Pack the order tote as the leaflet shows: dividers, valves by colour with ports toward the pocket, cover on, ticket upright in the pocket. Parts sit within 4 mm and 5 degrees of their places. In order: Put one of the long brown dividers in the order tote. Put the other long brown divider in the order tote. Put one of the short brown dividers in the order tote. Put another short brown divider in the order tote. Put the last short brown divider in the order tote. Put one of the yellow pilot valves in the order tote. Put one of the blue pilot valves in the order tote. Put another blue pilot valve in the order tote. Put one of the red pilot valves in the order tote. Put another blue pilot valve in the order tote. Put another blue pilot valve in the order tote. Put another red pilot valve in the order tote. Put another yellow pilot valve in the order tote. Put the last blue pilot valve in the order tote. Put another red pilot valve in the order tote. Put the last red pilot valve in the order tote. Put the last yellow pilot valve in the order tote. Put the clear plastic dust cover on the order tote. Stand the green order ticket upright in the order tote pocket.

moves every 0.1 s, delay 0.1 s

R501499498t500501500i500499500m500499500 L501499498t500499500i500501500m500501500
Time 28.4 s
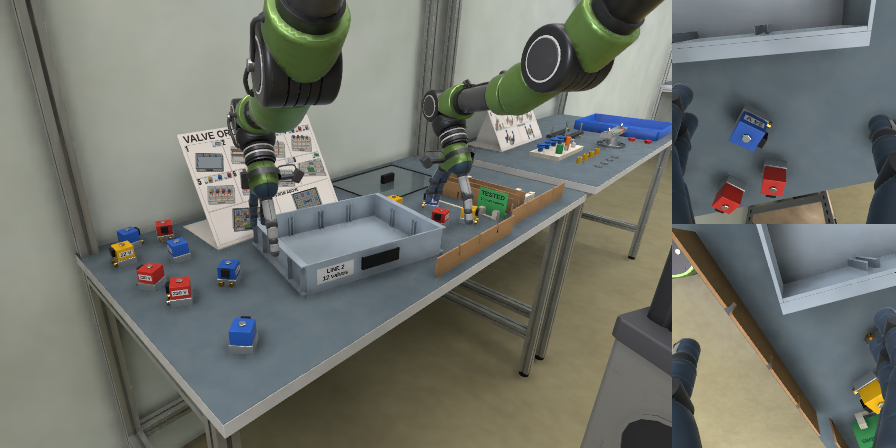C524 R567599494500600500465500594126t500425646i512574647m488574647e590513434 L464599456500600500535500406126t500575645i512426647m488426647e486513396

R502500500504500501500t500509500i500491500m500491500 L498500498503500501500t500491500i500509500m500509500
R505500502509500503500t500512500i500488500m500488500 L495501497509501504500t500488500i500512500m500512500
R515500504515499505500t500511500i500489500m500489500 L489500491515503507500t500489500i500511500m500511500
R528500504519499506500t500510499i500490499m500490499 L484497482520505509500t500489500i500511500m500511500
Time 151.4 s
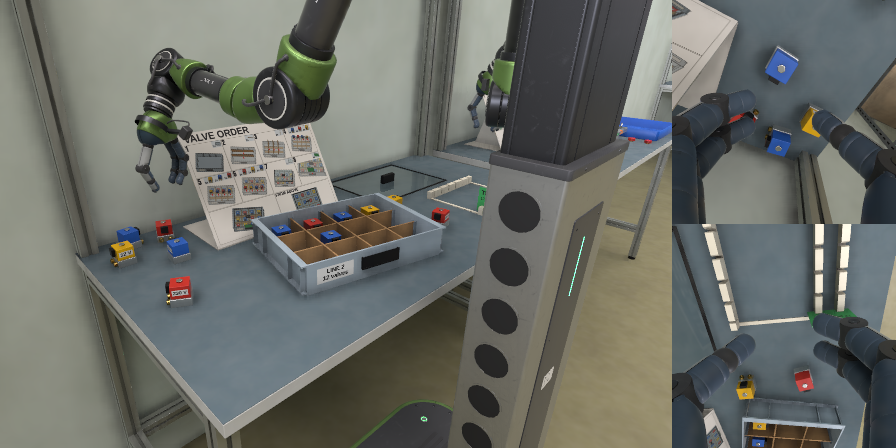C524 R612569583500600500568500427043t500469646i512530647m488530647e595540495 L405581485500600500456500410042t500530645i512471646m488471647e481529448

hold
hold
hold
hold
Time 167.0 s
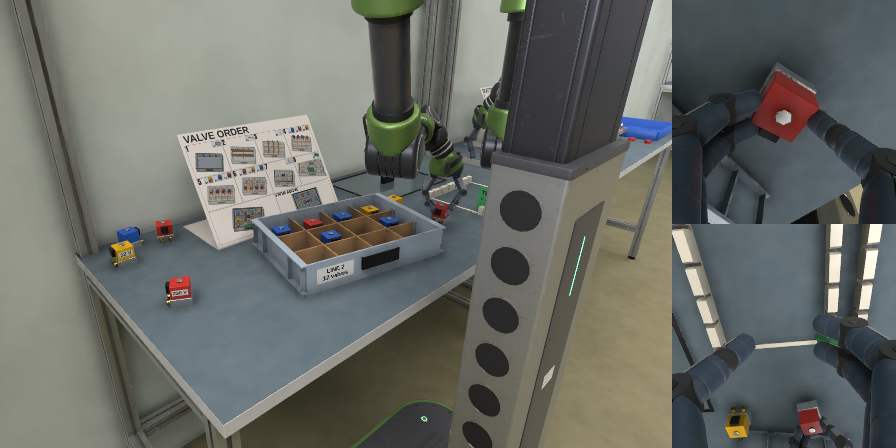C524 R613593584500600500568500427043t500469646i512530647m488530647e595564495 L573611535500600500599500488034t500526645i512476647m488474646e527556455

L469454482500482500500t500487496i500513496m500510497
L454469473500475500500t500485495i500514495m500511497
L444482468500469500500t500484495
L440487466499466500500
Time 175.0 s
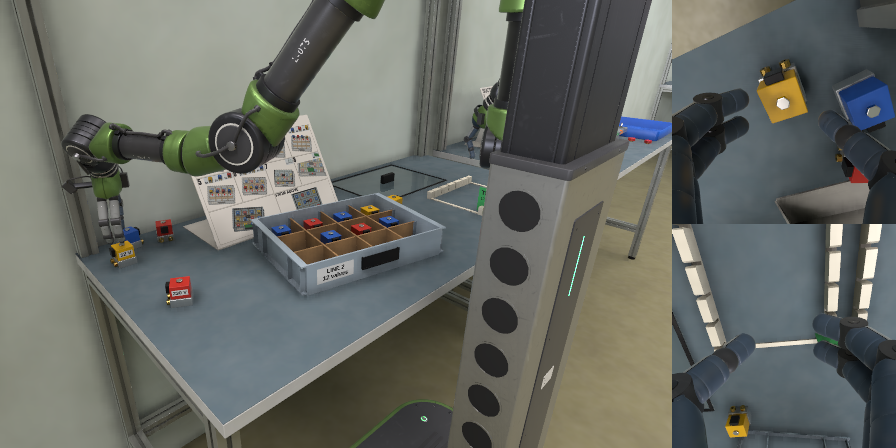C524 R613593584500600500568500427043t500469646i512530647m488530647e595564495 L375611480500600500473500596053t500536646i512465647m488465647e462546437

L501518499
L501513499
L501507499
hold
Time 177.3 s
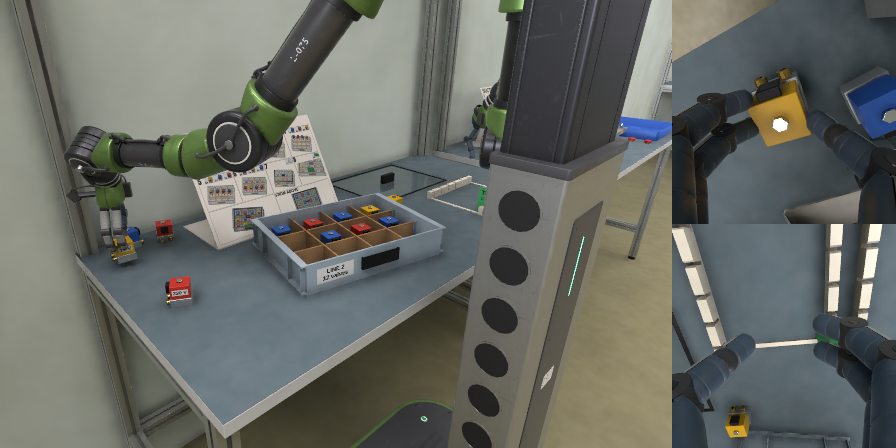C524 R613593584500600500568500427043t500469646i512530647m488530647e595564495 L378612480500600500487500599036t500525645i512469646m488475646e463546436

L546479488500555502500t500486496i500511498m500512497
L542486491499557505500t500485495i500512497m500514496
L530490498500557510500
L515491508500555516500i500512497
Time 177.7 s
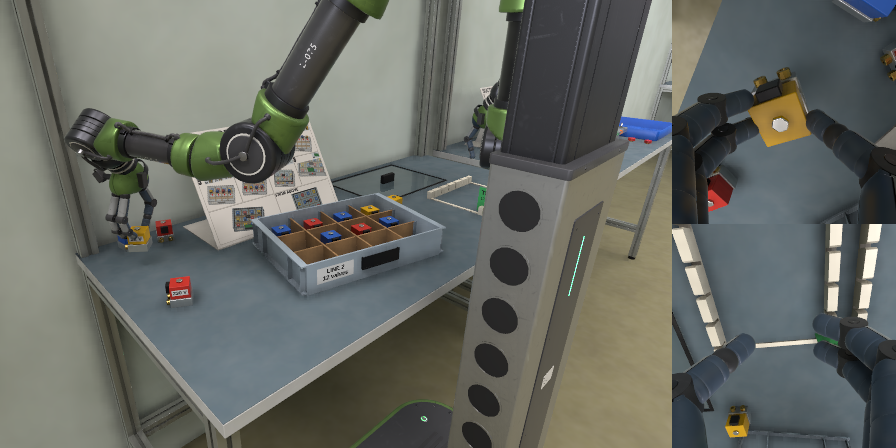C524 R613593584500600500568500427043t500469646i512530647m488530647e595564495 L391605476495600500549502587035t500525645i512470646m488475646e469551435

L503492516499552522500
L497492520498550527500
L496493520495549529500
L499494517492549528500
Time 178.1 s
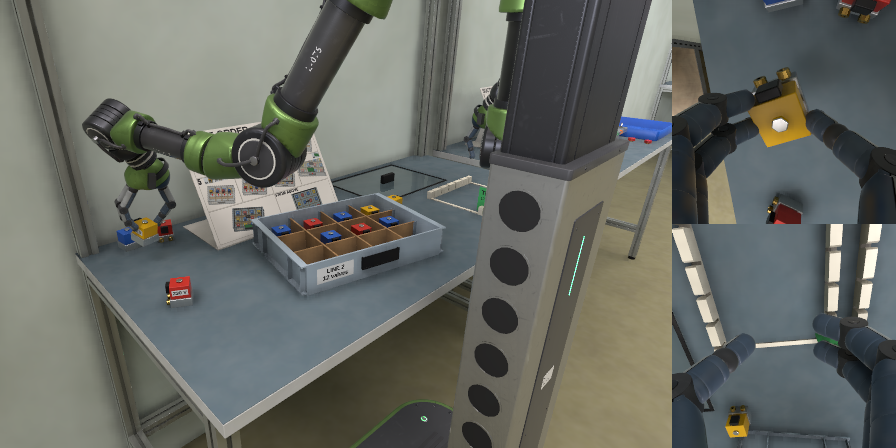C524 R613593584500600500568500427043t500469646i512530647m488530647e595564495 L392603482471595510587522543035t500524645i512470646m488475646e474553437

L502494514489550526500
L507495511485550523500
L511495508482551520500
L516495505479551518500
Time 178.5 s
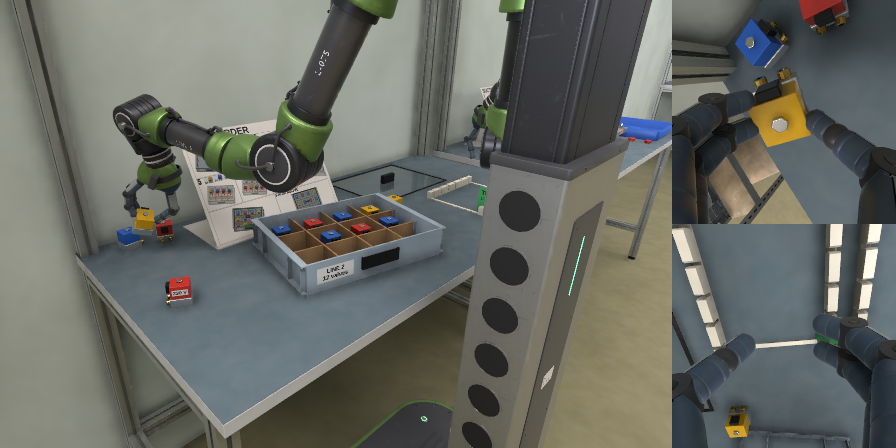C524 R613593584500600500568500427043t500469646i512530647m488530647e595564495 L392601487452585522584552484035t500524645i512470646m488475646e481556438

L522494502477551515500
L528493500475550512500
L534493497473550508500
L541493495472549505500
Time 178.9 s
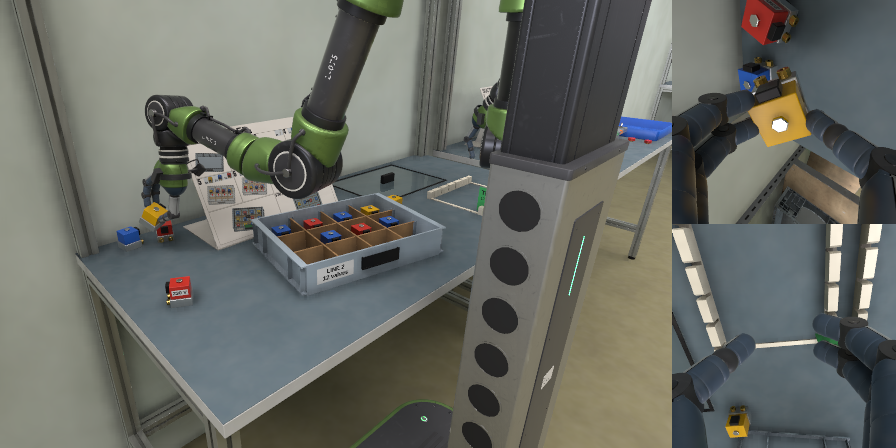C524 R613593584500600500568500427043t500469646i512530647m488530647e595564495 L400599488453583529547551428035t500524645i512470646m488475646e490559437

L548492493470549502500
L556492492470548500500
L564492492471548497500
L570492491474546495500
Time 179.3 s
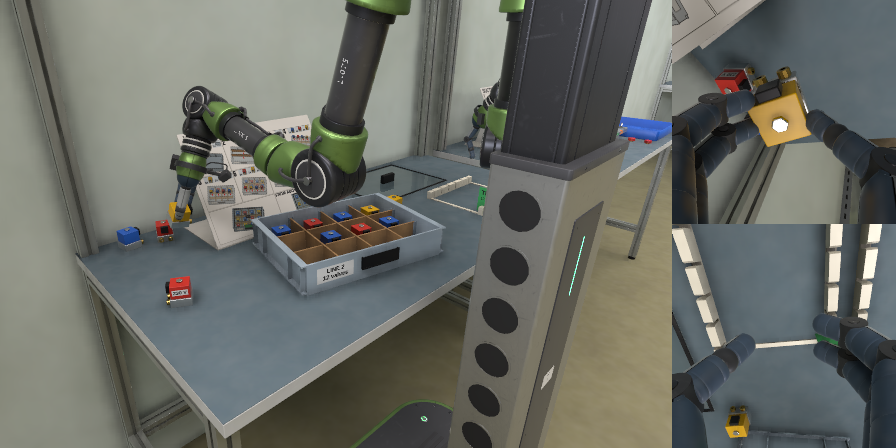C524 R613593584500600500568500427043t500469646i512530647m488530647e595564495 L417597486466591522494521402035t500524645i512470646m488475646e501562433

R501499499 L573493491477544493500
L574494489480541492500
L573496485484536492500
L572496486486536491500
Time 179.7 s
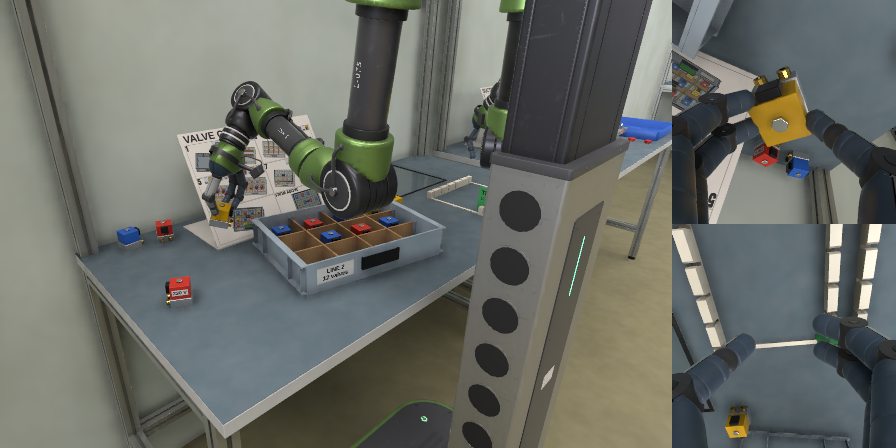C524 R613593584500600500568500427043t500469646i512530647m488530647e595564495 L442595482481598510446498416035t500524645i512470646m488475646e513564423

L571496490487540490500
L566496499488545490500
L559497506490548493500
L547502510494544495500t500486496m500515495
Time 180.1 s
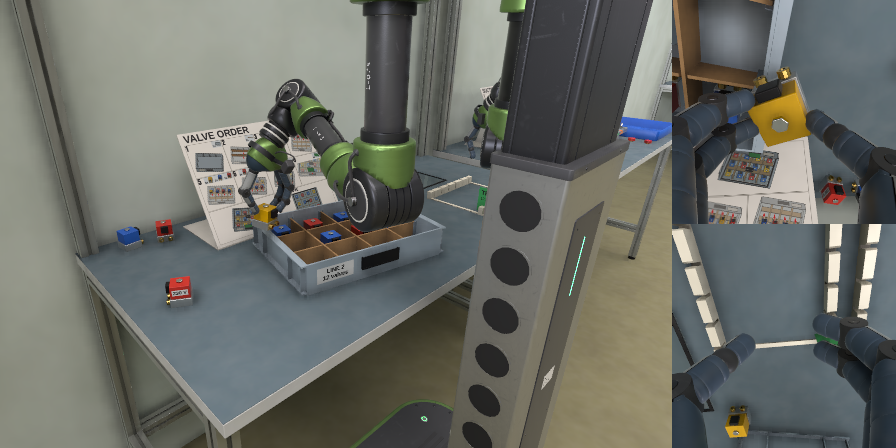C524 R613593584500600500568500427043t500469646i512530647m488530647e595564495 L466593479493600500413494451035t500524645i512470646m488475646e518563411

L534509509497536497500
L520512506499524498500
L510509503500513499500
L504504501
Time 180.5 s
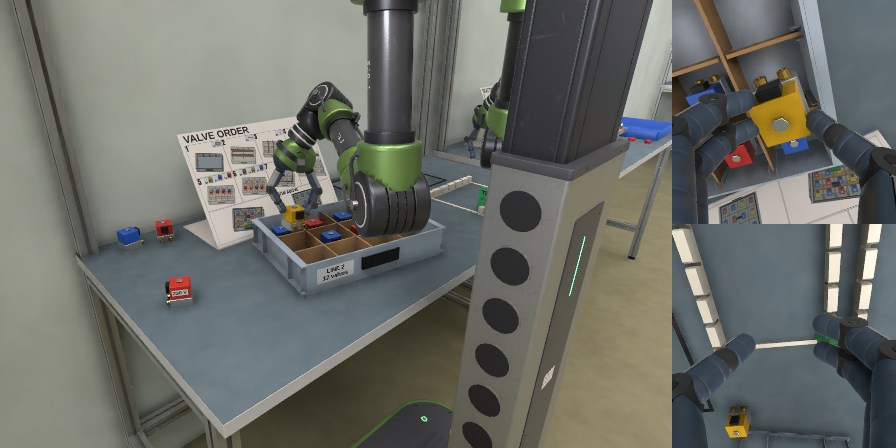C524 R613593584500600500568500427043t500469646i512530647m488530647e595564495 L477596482495600496401495490035t500525645i512470646m488475646e519562405

hold
hold
hold
L500504498502500499500
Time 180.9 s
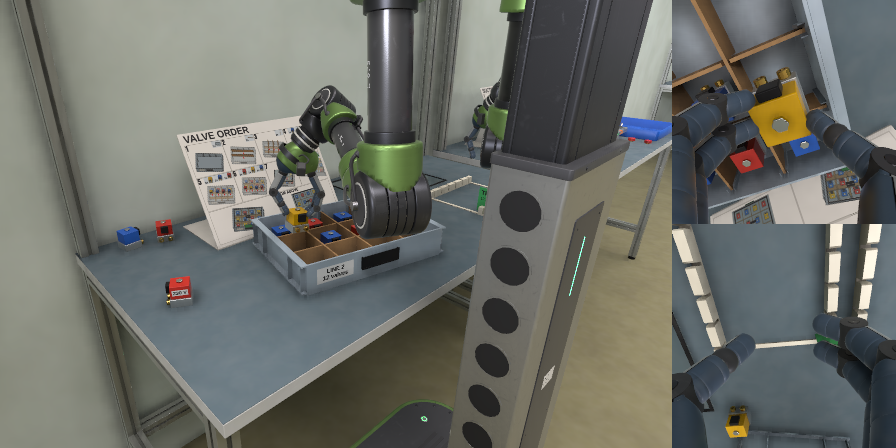C524 R613593584500600500568500427043t500469646i512530647m488530647e595564495 L477597482495600497400495492035t500525645i512470646m488475646e519562404

L499510497503501499500
L499521497503501499500
L500530498
L500537499
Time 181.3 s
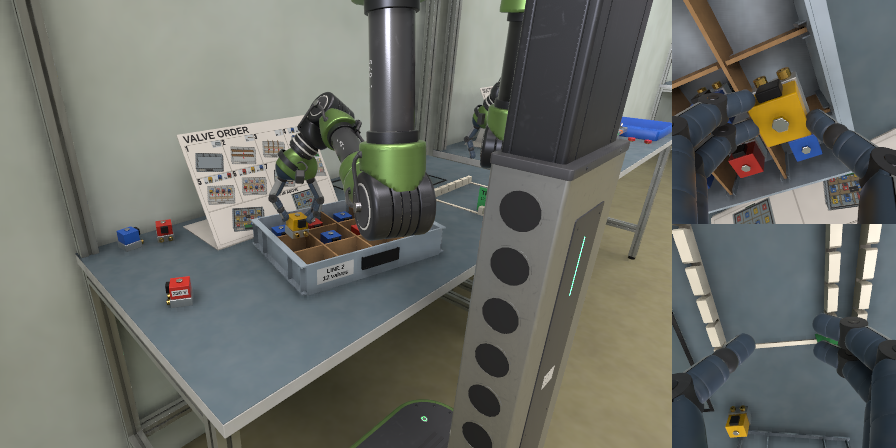C524 R613593584500600500568500427043t500469646i512530647m488530647e595564495 L477603482497600500400497493035t500525645i512470646m488475646e520562401

L500538499
L500530499
L501521499
L501512499
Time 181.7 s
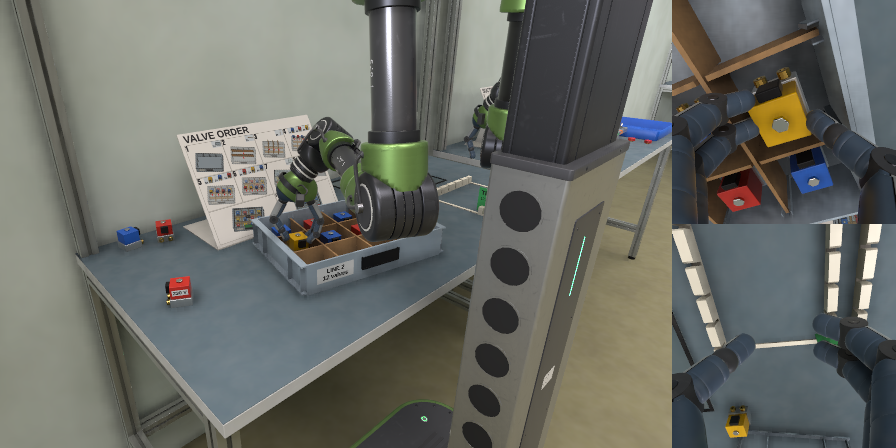C524 R613593584500600500568500427043t500469646i512530647m488530647e595564495 L477614482497600500400497493035t500525645i512470646m488475646e520561400

L500507499
hold
L500500499
hold
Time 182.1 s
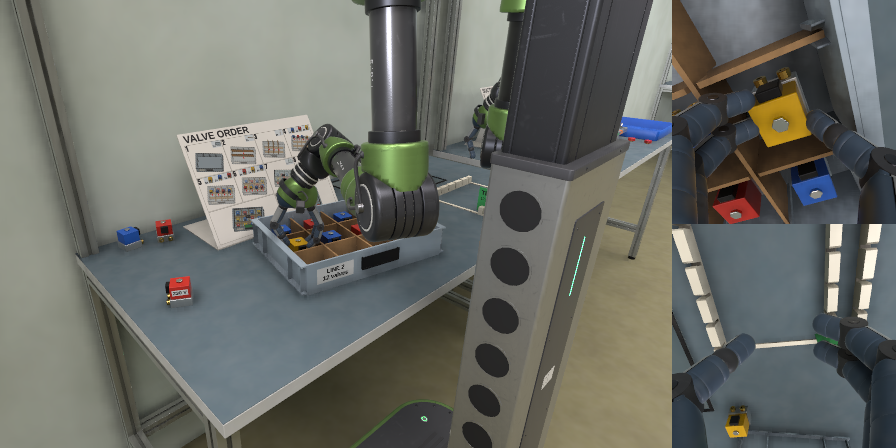C524 R613593584500600500568500427043t500469646i512530647m488530647e595564495 L477616482497600500400497493035t500525645i512470646m488475646e520561400

hold
Lt500493498i500506499m500508498
L500498499t500501500i500501500m500501500
Lt500501500i500498500m500498500
L500495499t500502500i500497500m500497500
L500485499i500497500m500497500
L498473499500497500500t500502500
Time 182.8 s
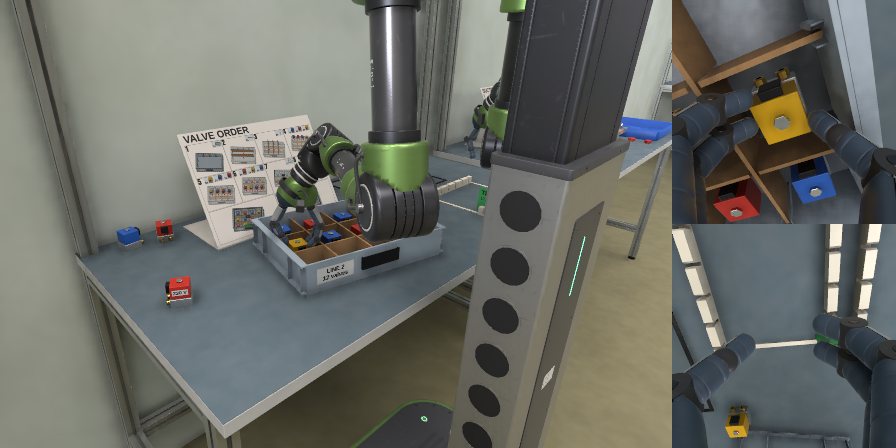C524 R613593584500600500568500427043t500469646i512530647m488530647e595564495 L477614482497600500400497493040t500527645i512468646m488472646e521561400

L486462497502484501500t500503500i500500501m500498500
L471459496504469502500t500503500i500502500m500498500
L455470494506456503500
L444485495508449503500t500502500i500502500
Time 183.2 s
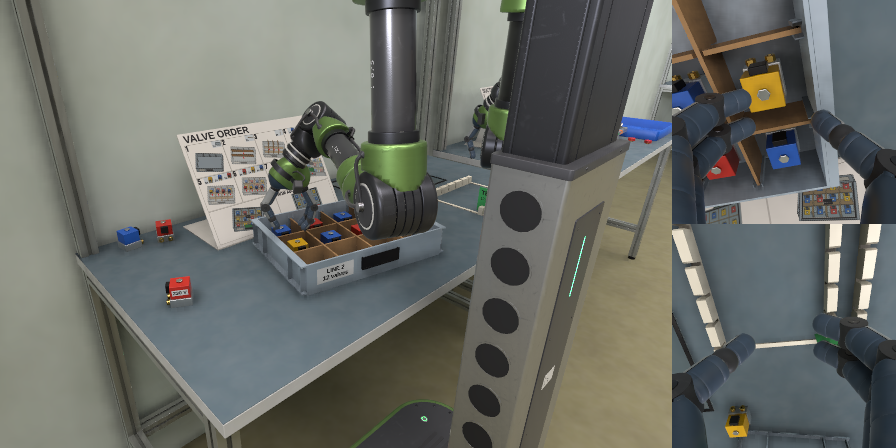C524 R613593584500600500568500427043t500469646i512530647m488530647e595564495 L469602481495600503407496464044t500530645i512469646m488470647e520563407

L436496498510446504500
L431500503513446505500
L428500508516449506500
L427499512519452507500
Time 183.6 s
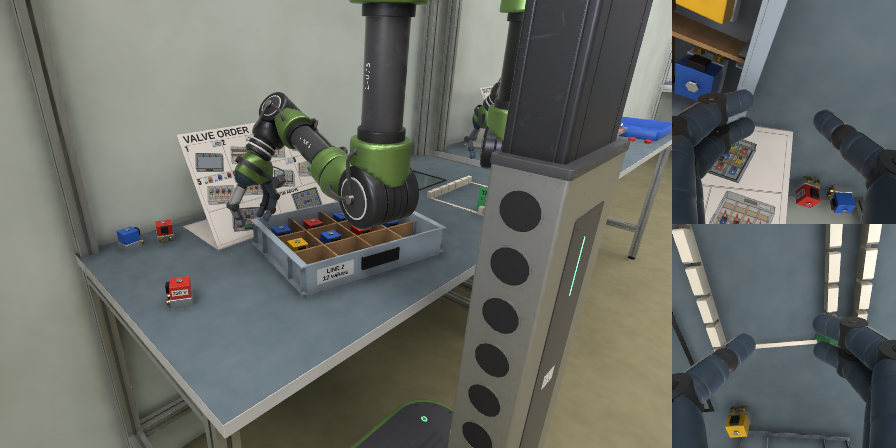C524 R613593584500600500568500427043t500469646i512530647m488530647e595564495 L446601483486598512446502416045t500531645i512469646m488470647e513564422

L428498514522454506500
L429498515525454505500
L432498514527453503500
L437498513528451501500
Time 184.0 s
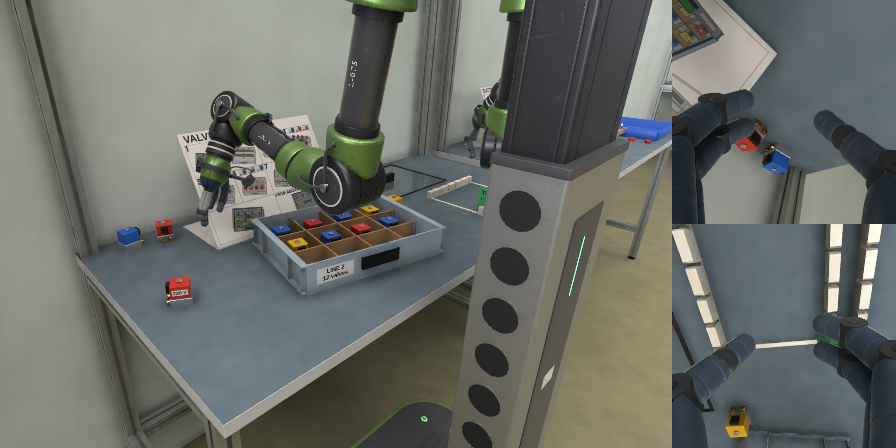C524 R613593584500600500568500427043t500469646i512530647m488530647e595564495 L421601489469591527497527404045t500531645i512469646m488470647e501562433

L444498510528450498500
L451499508528450494500
L458500504526450490500
L464501502525451486500
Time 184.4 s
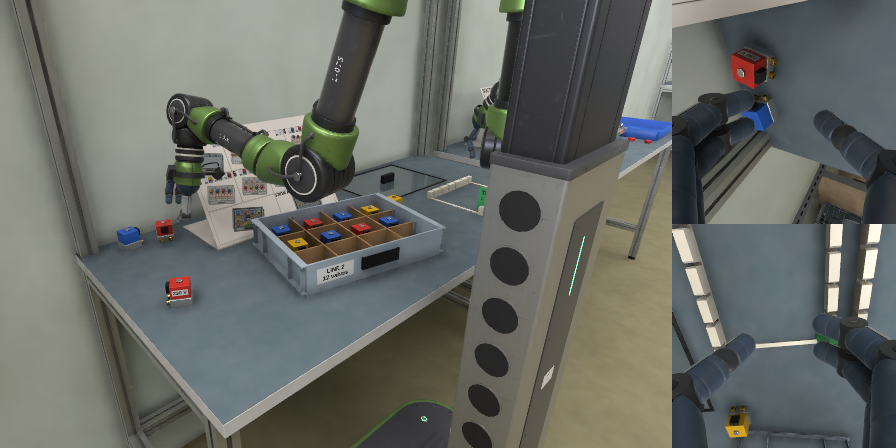C524 R613593584500600500568500427043t500469646i512530647m488530647e595564495 L403601493456584533551553432045t500531645i512470646m488470647e489558438

L471502499522451482500
L477503497520451479500
L483505495518452476500
L485506496517452474500
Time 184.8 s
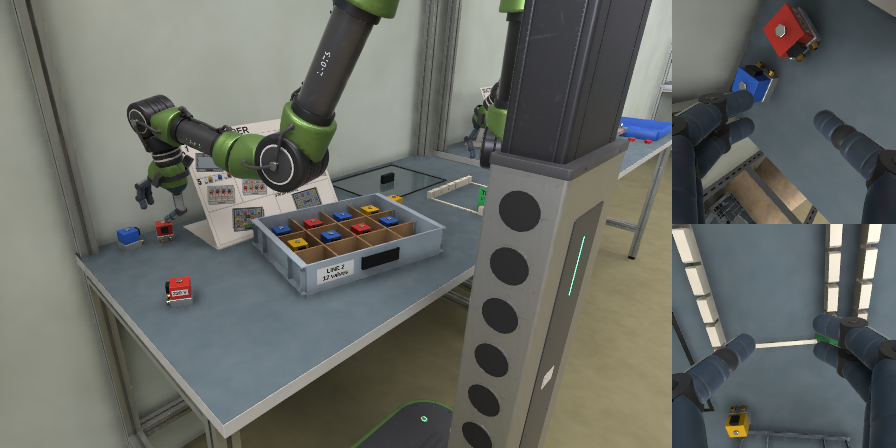C524 R613593584500600500568500427043t500469646i512530647m488530647e595564495 L394602492458586528588547487045t500531645i512470646m488470647e478554439

L480506502518452475500
L471505509520452478500
L460504516521453483500
L454503520520456487500
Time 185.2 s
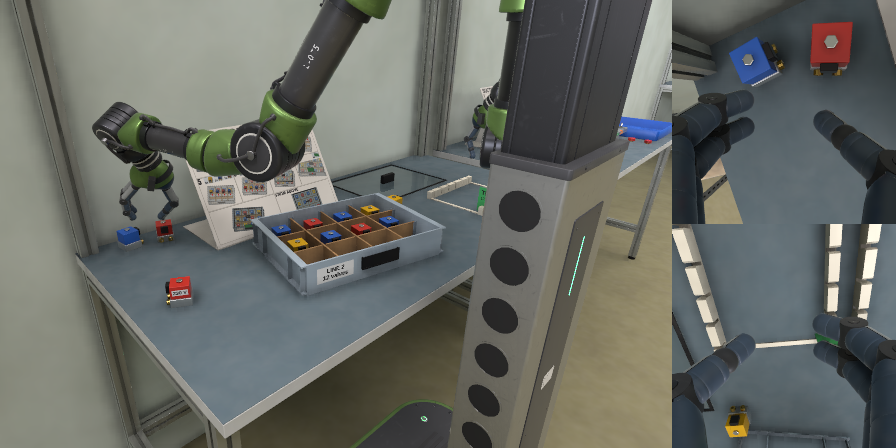C524 R613593584500600500568500427043t500469646i512530647m488530647e595564495 L385605495467591526587518547045t500531645i512470646m488470647e468549440

L457501519517465491500
L466500516512474495500
L480499509507485498500
L491499504
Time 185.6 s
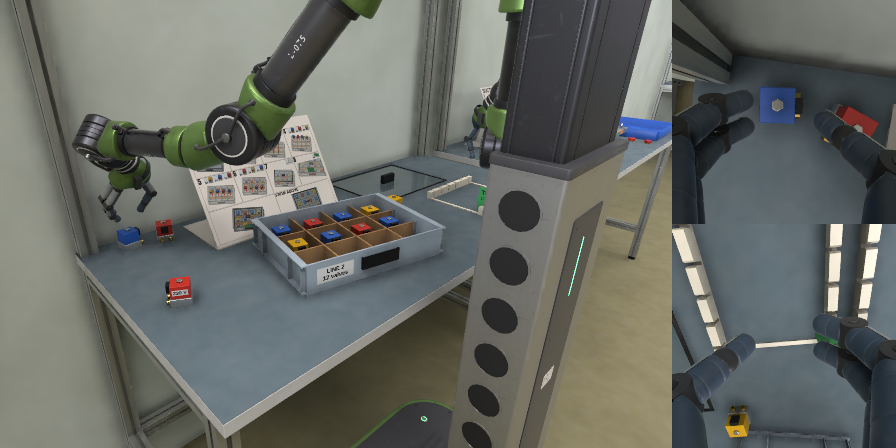C524 R613593584500600500568500427043t500469646i512530647m488530647e595564495 L372605501466590528566501575045t500531645i512470646m488470647e459543441

hold
hold
hold
hold
L502505500501501500500t500508500i500492500m500492500
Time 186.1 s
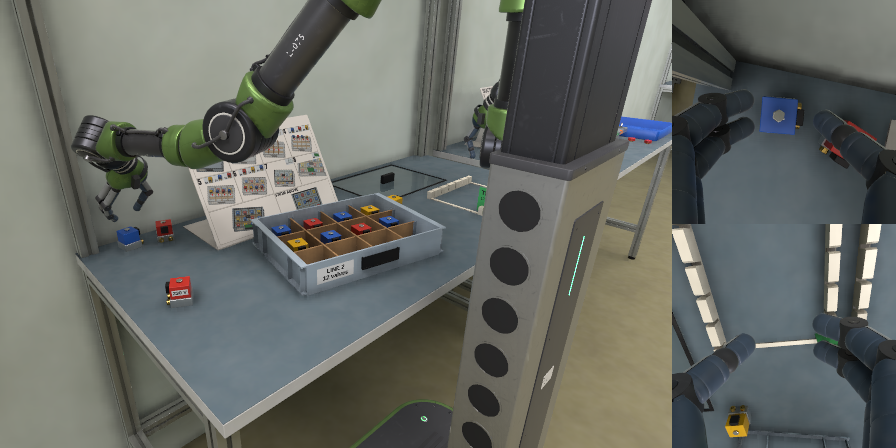C524 R613592584500600500568500427043t500469646i512530647m488530647e595564495 L371605501465589529564500577045t500531645i512470646m488470647e459543441

L502512500
L502520499
L502526499i500497500
L501529499500500501500
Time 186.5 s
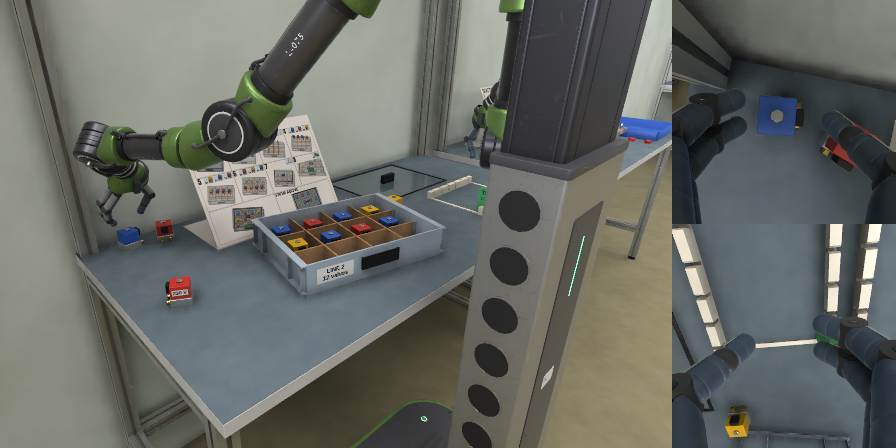C524 R613593584500600500568500427043t500469646i512530647m488530647e595564495 L371610501466589530565500576059t500539645i512462646m488463647e458541442

L501530499
L501523499
L501515499
L502508499
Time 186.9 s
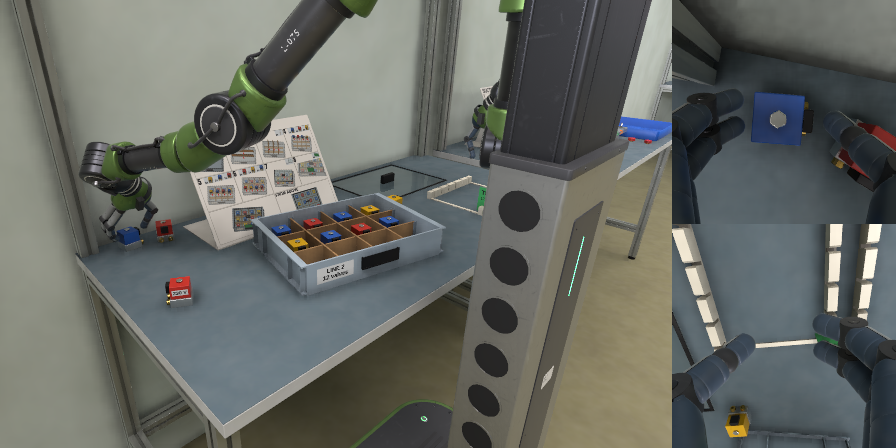C524 R613593584500600500568500427043t500469646i512530647m488530647e595564495 L371620501465589530565500576060t500539645i512462646m488462646e455539443

hold
hold
hold
Lt500496500i500504500m500504500
Lt500495500i500505500m500505500
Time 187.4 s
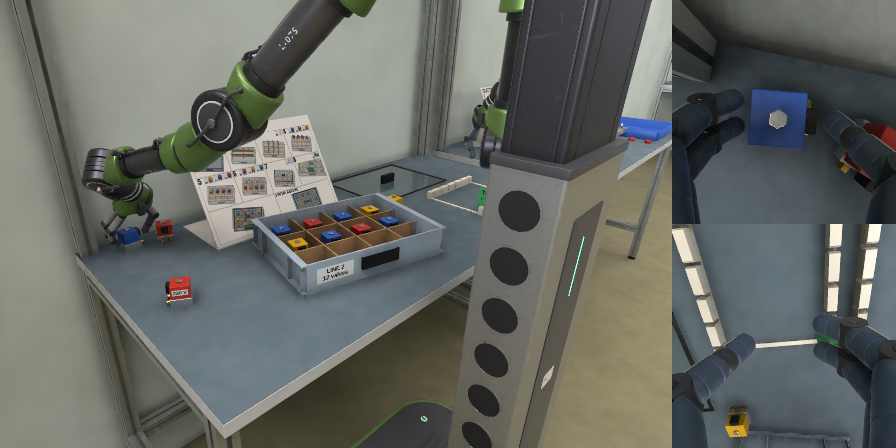C524 R613593584500600500568500427043t500469646i512530647m488530647e595564495 L372621501465589530565500576059t500539645i512462646m488463646e454538443

hold
Lt500495500i500505500m500505500
Lt500495500i500505500m500505500
Li500505500m500505500
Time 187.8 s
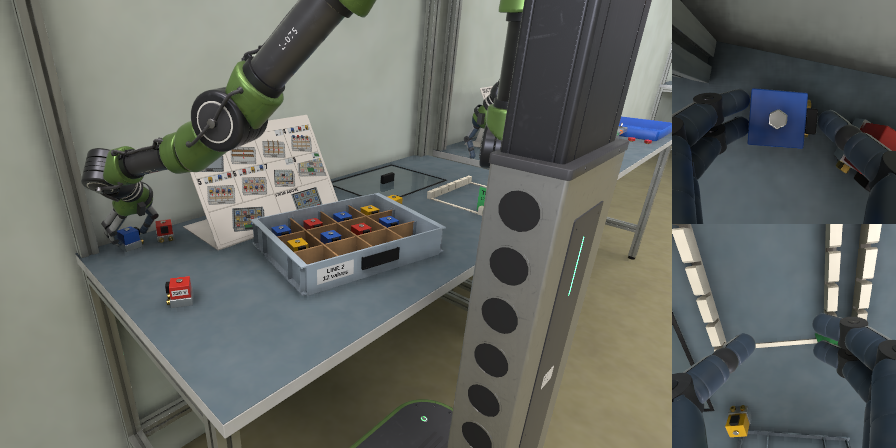C524 R613593584500600500568500427043t500469646i512530647m488530647e595564495 L372621501465589530565500576049t500534645i512467647m488468647e454538443

Lt500496500i500505500m500505500
Lt500496500i500499500m500499500
Lt500497500i500502500m500502500
Lt500491498i500507498m500507498
Lt500486496i500513497m500513497
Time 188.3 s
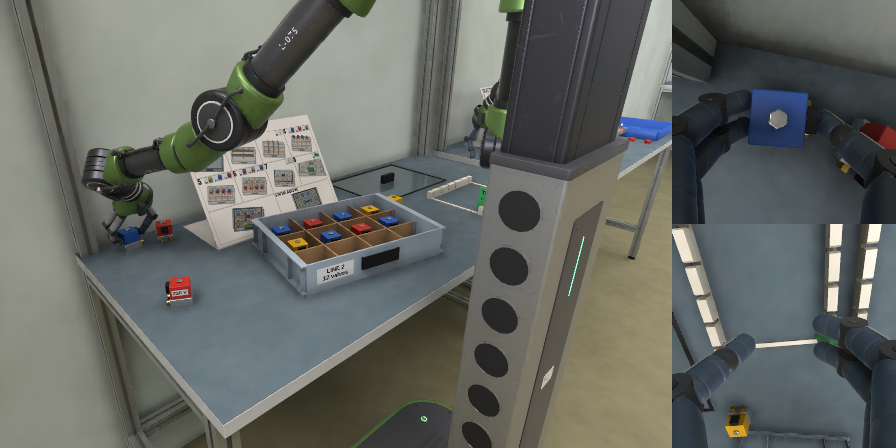C524 R613593584500600500568500427043t500469646i512530647m488530647e595564495 L372621501465589530565500576042t500529645i512470646m488470646e454538443

Lt500485496i500514497m500514497
L501498500t500484496i500514497m500514497
L501495500
L502493498
L508493491
L516495483
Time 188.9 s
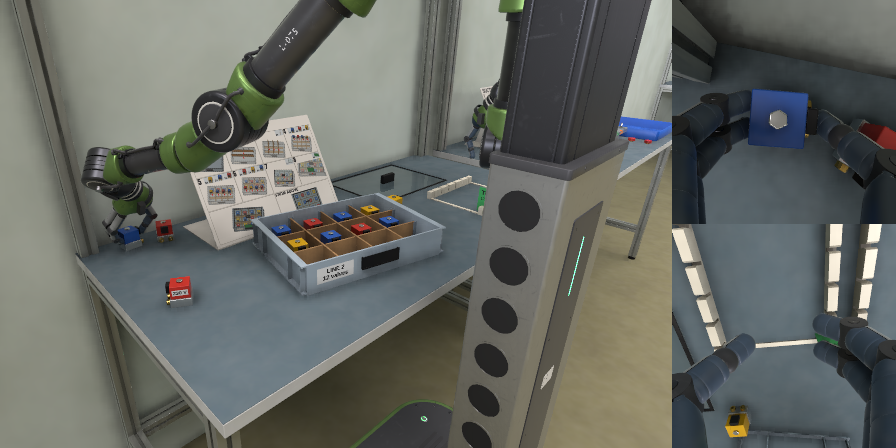C524 R613592584500600500568500427043t500469646i512530647m488530647e595564495 L372620501465589530565500576041t500529645i512471646m488471646e456540442

L523497477
L525497475
L525498474
L524499475
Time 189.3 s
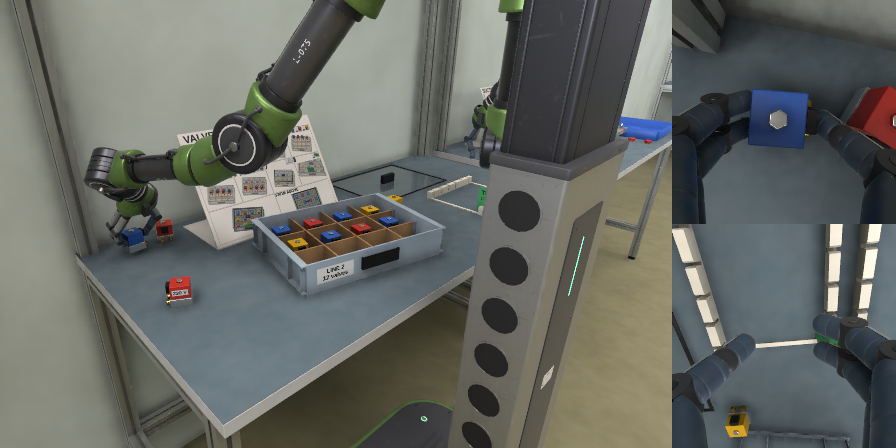C524 R613592584500600500568500427043t500469646i512530647m488530647e595564495 L379619494465589530565500576041t500529645i512471646m488471646e468550436

L524499475
L523499477
L517501483
L509504490
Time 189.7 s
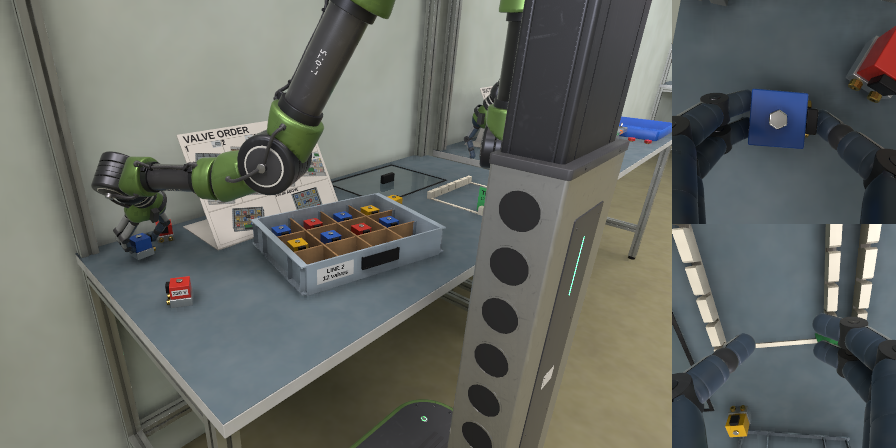C524 R613593584500600500568500427043t500469646i512530647m488530647e595564495 L386619485465589530565500576041t500529645i512471646m488471646e477555431

L503504497
L501504499
hold
hold
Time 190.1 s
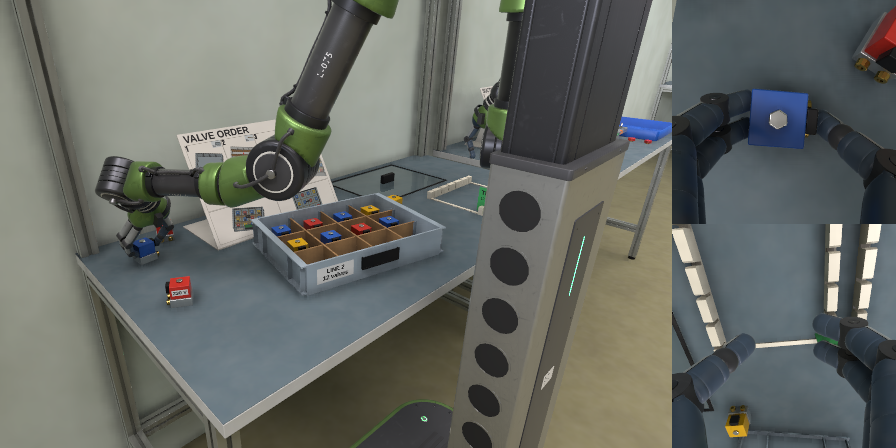C524 R613593584500600500568500427043t500469646i512530647m488530647e595564495 L388621484465589530565500576041t500529645i512471646m488471646e477555431

hold
Lt500488497i500510498m500510498
L501498500t500496499i500503499m500503499
L500497500t500501500i500499500m500499500
L500495500t500502500i500498500m500498500
L500488499499503501500t500503500i500497500m500497500
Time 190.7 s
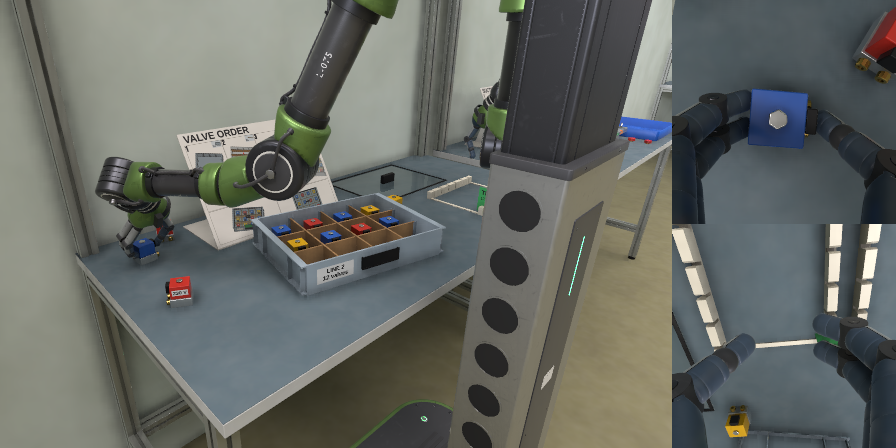C524 R613593584500600500568500427043t500469646i512530647m488530647e595564495 L388621484465589530565500576044t500531645i512469647m488469647e477555431

L500480499496508502500t500504500i500496500m500496500
L500480500490522505500t500505500
L500484500484537508500t500504500
L500489500479547509500
